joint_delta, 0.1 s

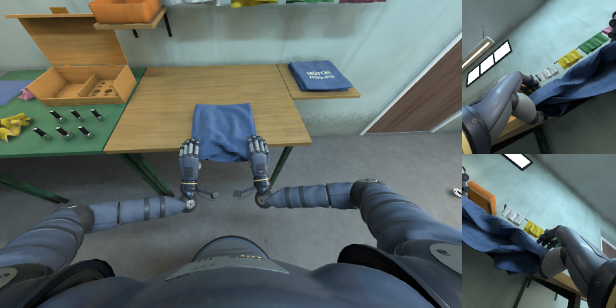R joints 42 35 -102 95 -81 -90 124, 527 -104 806, 98 10 -17, 17 2 99, 57, tips 15 12 124, 21 83 126, 4 85 125, -13 82 122, -28 83 109. L joints 36 37 -93 96 -86 -85 123, 526 115 807, 98 -9 -17, -17 2 -98, 51, tips 15 -16 124, 21 -83 126, 4 -82 125, -13 -81 122, -27 -82 109. Torso joints 616. Base. Head -3 54. Camera 123 -4 1317, 58 -3 -81, -5 -100 0

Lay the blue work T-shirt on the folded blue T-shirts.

R500504500507499499497488t500507500i500495500m500496499r500496500l500497500 L499503500507499499496499t500499500i500502500m500502500r500503500l500502500 B500500500 E500500
